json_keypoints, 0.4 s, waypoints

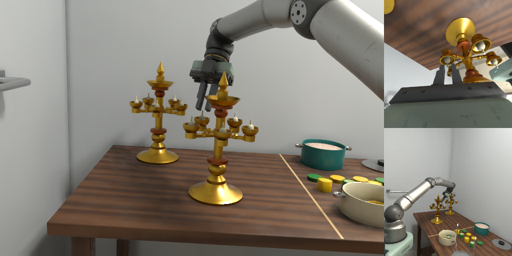R 656 -103 220, -18 46 -87, -93 -37 0, 16. Base. Camera -4 566 376, 71 -67 -23, -68 -73 5
{"arm": {"points": [678.3, -157.6, 324.2, 673.0, -96.1, 219.8, 639.8, -109.3, 219.8]}, "base": [0.0, 0.0, 0.000]}

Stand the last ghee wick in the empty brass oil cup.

{"arm": {"points": [664.9, -188.0, 354.1, 666.0, -142.5, 241.6, 632.7, -155.5, 241.7]}}
